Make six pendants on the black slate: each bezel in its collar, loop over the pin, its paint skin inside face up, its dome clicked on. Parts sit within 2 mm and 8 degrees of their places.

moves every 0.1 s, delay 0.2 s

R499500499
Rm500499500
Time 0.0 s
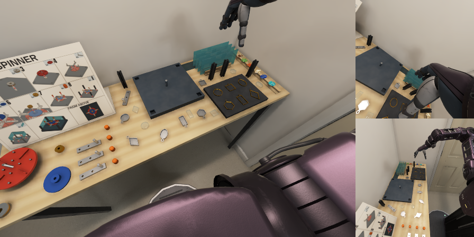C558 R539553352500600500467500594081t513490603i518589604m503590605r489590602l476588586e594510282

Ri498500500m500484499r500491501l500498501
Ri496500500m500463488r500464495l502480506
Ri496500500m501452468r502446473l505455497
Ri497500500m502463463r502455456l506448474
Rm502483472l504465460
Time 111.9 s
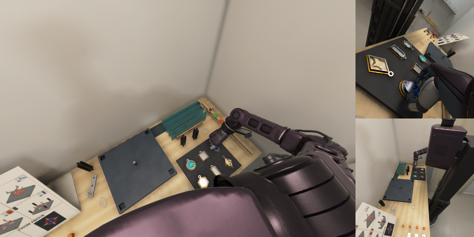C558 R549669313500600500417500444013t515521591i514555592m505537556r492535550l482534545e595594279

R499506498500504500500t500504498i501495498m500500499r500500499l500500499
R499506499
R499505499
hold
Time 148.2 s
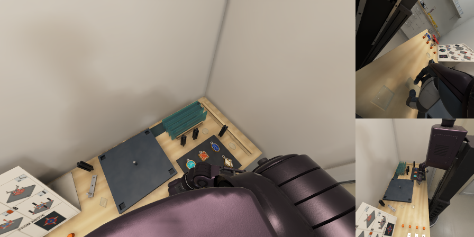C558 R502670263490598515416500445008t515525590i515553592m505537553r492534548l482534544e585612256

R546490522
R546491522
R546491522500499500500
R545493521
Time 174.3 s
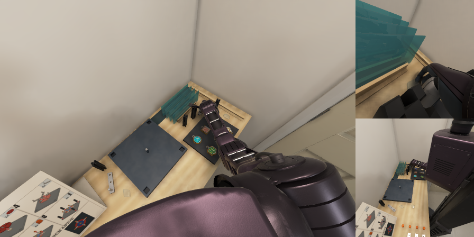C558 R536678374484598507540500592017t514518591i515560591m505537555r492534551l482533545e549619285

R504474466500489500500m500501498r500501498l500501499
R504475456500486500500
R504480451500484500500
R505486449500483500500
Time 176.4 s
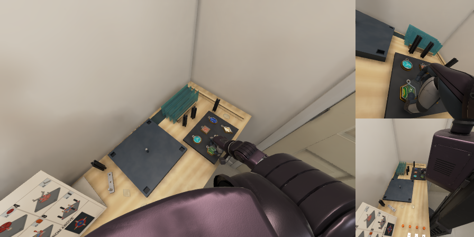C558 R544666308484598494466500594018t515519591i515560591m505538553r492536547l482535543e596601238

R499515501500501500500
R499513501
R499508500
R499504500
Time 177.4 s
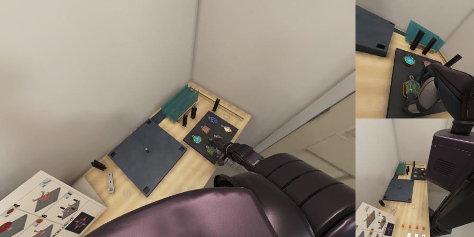C558 R544672309483598494467500595019t515518591i514561592m505538553r492536547l482535543e594603238

R498498501t499499500m500499503r500500501l500499502
R499495501t499500500i499500500m500500505r500497503l500499503
R500492500m500500506r500499505l500498505
R500491500m500500505r500499503l500499503
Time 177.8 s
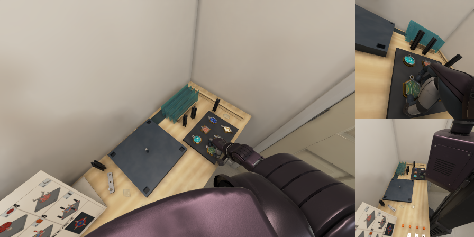C558 R544672308484598494467500594024t515514591i514564592m505538553r492536547l482535543e594603238

R500493500m500500504r500500502l500500503
Rm500499503r500500502l501500501
R499499500m500500502l501500501
Rr500500502l500500501
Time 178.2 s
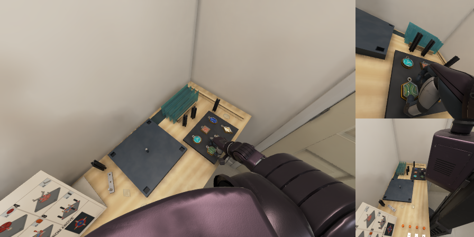C558 R544669309484598494467500594023t514514591i513564592m505537560r492534552l481533547e595602238

Rt500505500i500495500m500500501r500500503l500499502
hold
Ri501495500
Rt500503500i500495500
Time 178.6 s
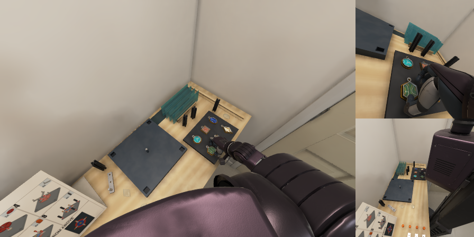C558 R544669309484598494467500594020t514516591i514562592m505537562r492534555l482533549e595602238

Ri500495500
Rt500502500i500495500
Rt501503500i501495500
Rt501503500i501495500
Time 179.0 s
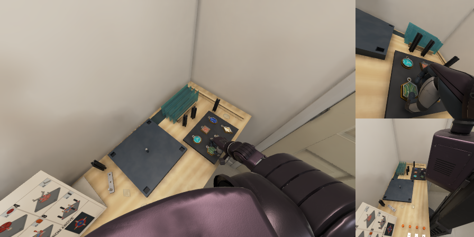C558 R544669309483598494467500595013t514520591i514556592m505536562r492534556l482532550e595602238

Rt501504500i501495500
Rt500504500i500495500
Ri500495500
Rt500503500i501495500
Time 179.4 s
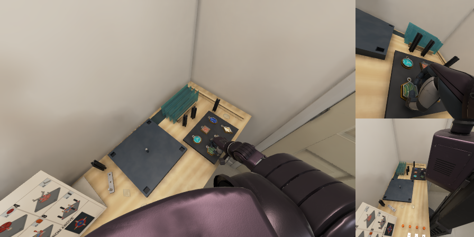C558 R544669309483598494467500595008t515523591i515551592m505536562r492534556l482532550e595602238

Rt500503499i501495499
Rt500503499i501495499
Rt500504500
Rt500504500
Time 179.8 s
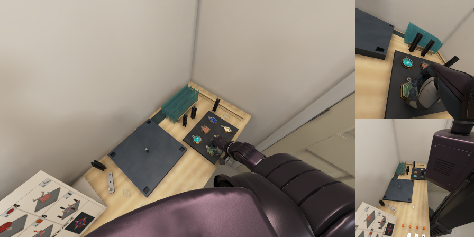C558 R544669309483598494467500595000t515528591i516544592m505536562r492534556l482532550e595602238

R499501500t500504500
R499504500t500505500
R499506501t500505500
R499505501t500505500
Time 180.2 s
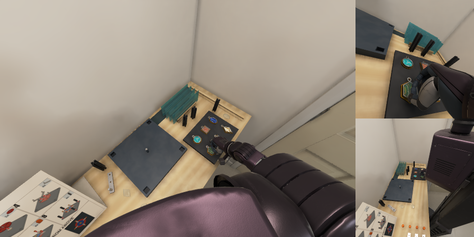C558 R545669309484598494467500595000t515531591i516542591m505536562r492534556l482532550e595602238

Rt500501499i500497499r500500499
Rt501504497i501494496m500500498r500500498l501501498
Rt501507495i501491494m500500497r500500497
Rt501507496
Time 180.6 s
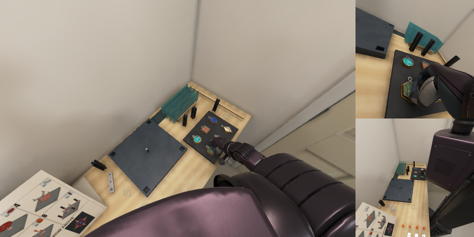C558 R545670309483598495467500595000t514534590i516543592m505537562r492534555l482532550e595603238

Ri501492495m500500497r500500498l500500498
R499503499t501510495i501490494m500500497r500500498l500500498
R499506499t503517490i503484488r500500498
R500510499t504521484i505480482m500500497r500500498l500500498
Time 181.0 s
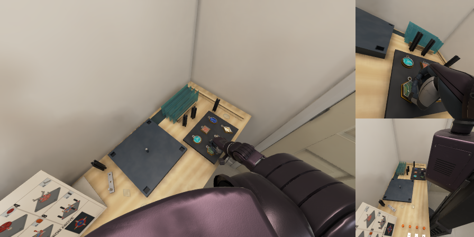C558 R545670309483598495467500595000t515534589i517542591m505537559r492534553l482533547e594603238

R500513500t504521485r500500498
R500516500m500500498r500500498l500501498
Rm500500498r500500498
Ri505481484r500501498l500501498
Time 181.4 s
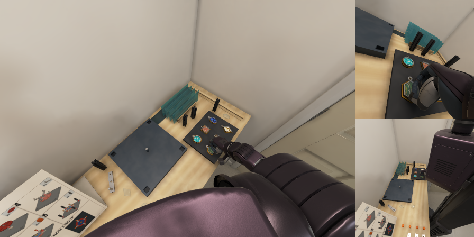C558 R545671310483598495467499595000t514534588i516541590m505537555r492534550l482533545e594603239

Rm500501498
Rl500501499
R500515499r499501499
R500508499
R500497499
R492491494499495499500t504518489i504484487
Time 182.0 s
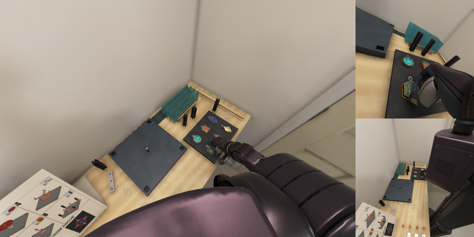C558 R545671310483598496467499595000t514534588i516541590m505538553r492535548l482535543e594603240

R478489484501487499500t501504497i501498496m500498503r500499502l500500502
R464491473501479498500t500486501i498517500m500500505r500499506l501497504
R456495468501474498500t499481501i497523501m500499506r500499505l501498506
R454498468501472498500t499480502m500500505
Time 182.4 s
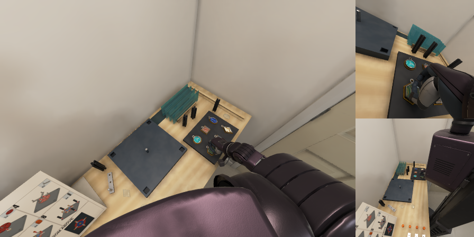C558 R543668307484599494463500593000t514535589i516541591m505538553r491535547l482535543e595601237

R454500467501472498500t499488501m500500505r500500502l500500503
R454500467502472498500r500500502
R453500466502472498500
R453500466502472499500r500500502
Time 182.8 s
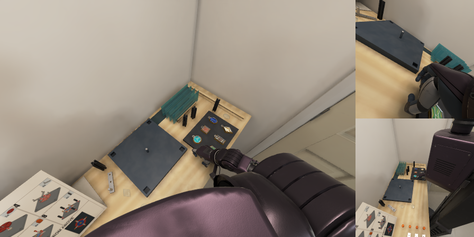C558 R524667293491599491430500572022t513516590i514563592m505536560r491534553l482533549e595603243

R453499466502472499500
R454500467502472499500
R453500467502471499500
R454500467502472500500
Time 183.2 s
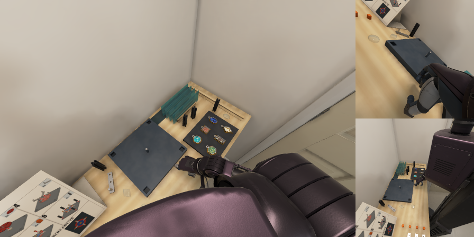C558 R507667279497600492409500540024t513514591i513564592m505537562r491534555l482533550e589609248

R454499466502472500500
R453500466502472500500
R453500466503472500500
R456502468502473501500
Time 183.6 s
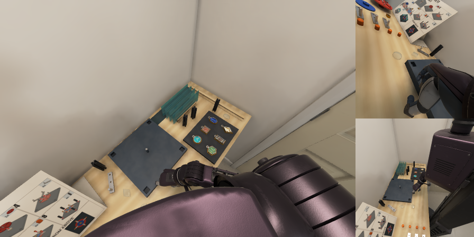C558 R489667266500600495400500503024t513514591i513564592m505537562r491534556l482533550e576618254

R459506470502475501500
R466510476501480501500
R477512483501486501500
R486510490500492501500
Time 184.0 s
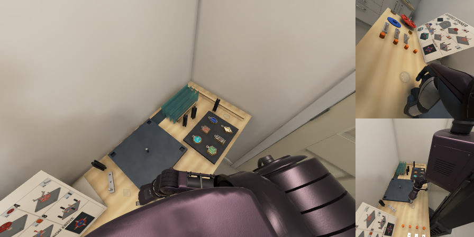C558 R472668253501600499406500466024t513514591i513564592m505537562r491534556l482533550e558626259

hold
hold
hold
hold
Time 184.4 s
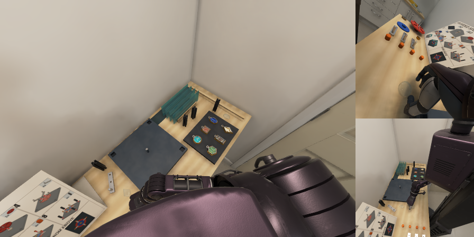C558 R465672248500600500412500453024t513514591i513564592m505537562r491534556l482533550e550627261

hold
R500507498
R501514495
R502517495
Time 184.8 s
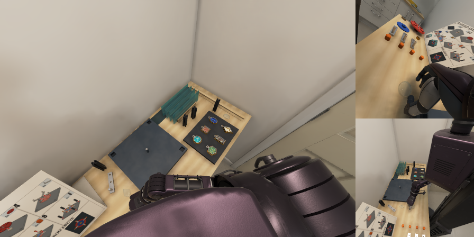C558 R465672248500600500412500453024t513514591i513564592m505537562r491534556l482533550e551627261

R501515496
R501510498
hold
hold
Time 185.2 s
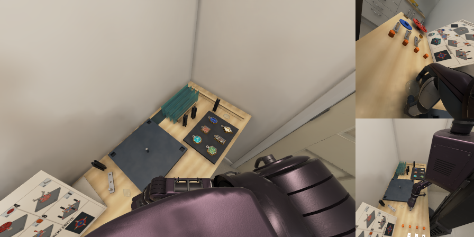C558 R466677247500600500412500453024t513514591i513564592m505537562r491534556l482533550e551627259

Rt501505500i501495500
hold
Ri501495500
Rt500499499i500499499
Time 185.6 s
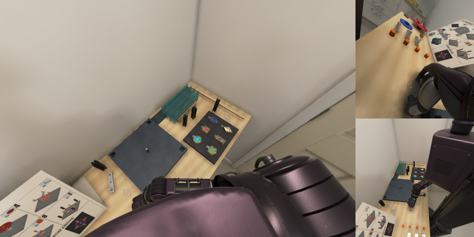C558 R466678246500600500412500453021t514516591i514562592m505537562r491534556l482533550e551627259

Rt500503499i500495498m500500499r500500499l500500499
Rt500506498i501492497m500500497r500500497l500500498
Rt500508498i501492497l501500498
Rt500509498i501491497m500500497l501500498
Rt501509498m500500497r500500498l501501498
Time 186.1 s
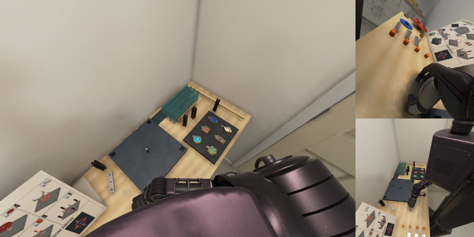C558 R466678246500600500412500453019t514517590i514560591m505537560r491534554l482533548e551627259

Rr500500498
Rm500500497r500500498l500500498
hold
R499494500m500500498r500500498l500500498
R499483500m500500498r500500498
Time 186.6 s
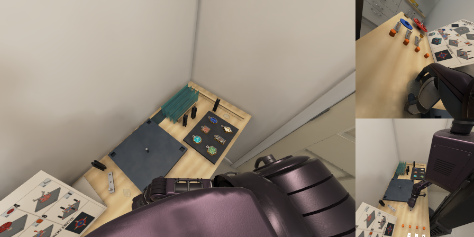C558 R466678246500600500412500453019t514517591i514560591m505537557r492534551l482534546e551627259

R501473503
R505468508500501500500
R513472518500503499500m500501498r500501499l500501499e514497507
R524481531500505499500
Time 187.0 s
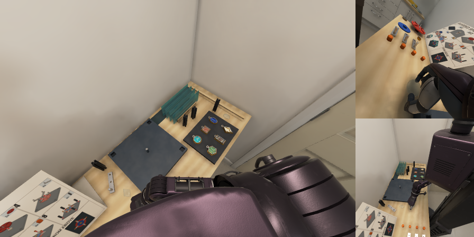C558 R466672247500600500412500453019t514517591i514560591m505537554r492534549l482534544e552627260

R532490541500506500500
R535495545500507500500
R536498546500507500500t500509497r500501499
R536499546500507499500
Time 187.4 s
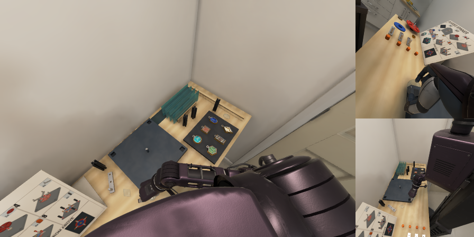C558 R477663260500600500409500460019t514517591i514560591m505538552r492534548l482535543e561624265

R536499546500507500500
R535499545500507500500
R535499545500507500500
R535499545500507499500
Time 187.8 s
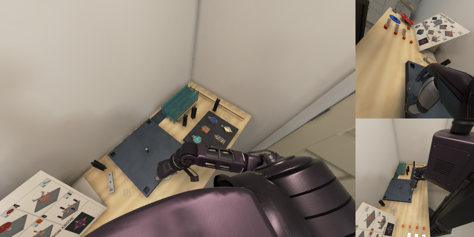C558 R489663276500600500405500468019t514517591i514560591m505538552r492535547l482535543e575615273

R535499546500507499500
R535499546501507500500
R535498546501507500500
R536499545500506500500e513482506
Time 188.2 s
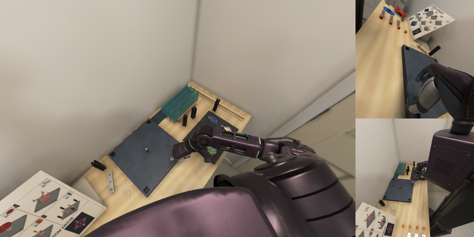C558 R506662297500600500402500478019t514517591i514560591m505538552r492535547l482535543e586604279

R535501543500506499500
R532505540500506499500
R526509533500505500500
R518512523500504500500
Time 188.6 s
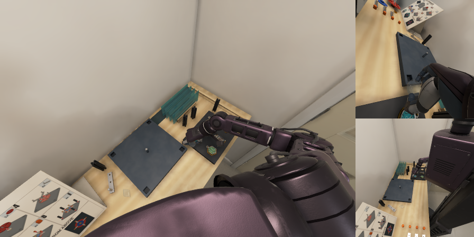C558 R518662313500600500401500486019t514517591i514560591m505538552r492535547l482535543e591597282

R509510512
R503505505501501499500
hold
hold
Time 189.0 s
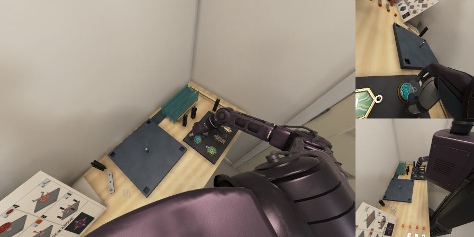C558 R527666323500600499400500492019t514517591i514560591m505538552r492535547l482535543e590596283

hold
R499508499
R498515499
R498516499
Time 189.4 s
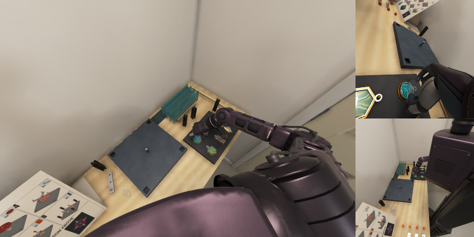C558 R527666324500600500400500492019t514517591i514560591m505538552r492535547l482535543e590596283

R499510499
R499506499
Rt500506498i501493498r500501499
R499501499500500500500t500502500i500497500r500501500
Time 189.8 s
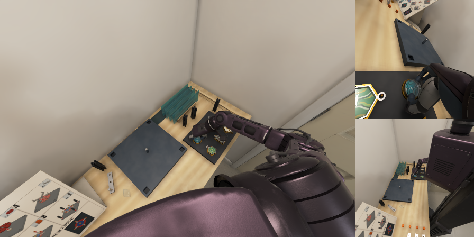C558 R527672323500600500400500492019t514517591i514560591m505538552r492535547l482535543e588599283

Rt500499500i500501500r500499500
Rt500497500i500503500r500499500
Rt500497500
Ri500502500
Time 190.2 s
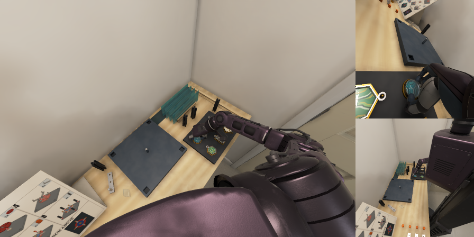C558 R526672323500600500400500492020t514517591i514561591m505538552r492535547l482535543e588600283

R499500500t500498500
R500497500
R500493501t500498500
R500491501t500500501i500501500m500499502r500500501l500500501
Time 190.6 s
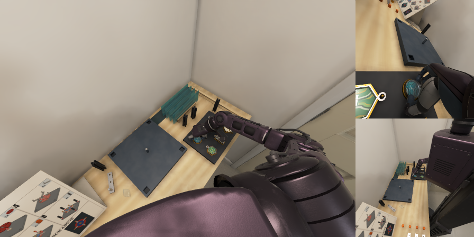C558 R526672323500600500400500492023t514515590i514563591m505538552r492535547l482535543e588600283

R499491501t500501500m500499506
Rm500499507r500499505l500498505
R499497500m500499506r500499504l500499503
Rm500500505
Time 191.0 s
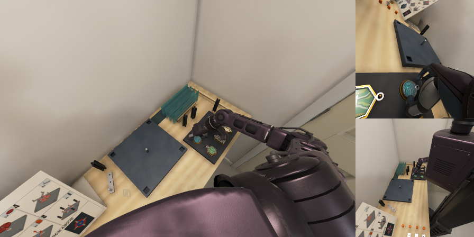C558 R527669324500600500400500492024t514514591i514564591m505537556r492535548l482535544e589598283

Rt500504500i500495500r500500504l501499503
Rl501499503
Rt500504500
Ri500496500
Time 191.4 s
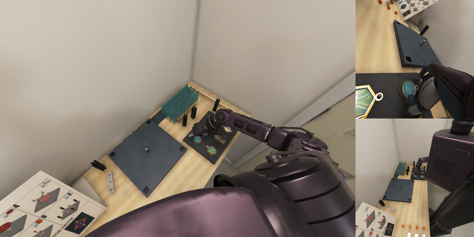C558 R527669324500600500400500492021t514516590i514562591m505537562r492534553l482533548e589598283

Rt500502500i500496500
Rt500502500i500496500
Rt501503500i501496500
Rt501503500i501496500
Rt501504500i501496500
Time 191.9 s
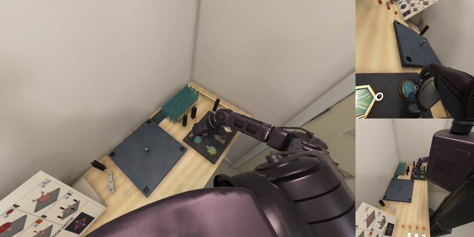C558 R527669324500600500400500492014t514520590i514556591m505537562r492534555l482533550e589598283

Ri500496500
Rt500503500i500496500
Rt500503500i500496500
Rt500498500i501496500
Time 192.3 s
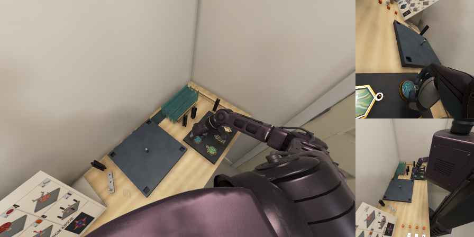C558 R527669324500600500400500492008t515524590i515552591m505537562r492534555l482533550e589598283

Ri501495500
hold
Ri500496500
Rt500502499i500499499
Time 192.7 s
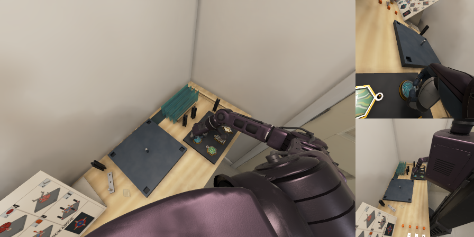C558 R527669324500600500400500492005t515524590i516547591m505537562r492534555l482533550e589598283

Rt500506498i500497498m500500499r500500499l500500499
Rt500505500i500498500m500500501r500500501l500500501
Rt500504501
Rt500504501m500500501l500500501
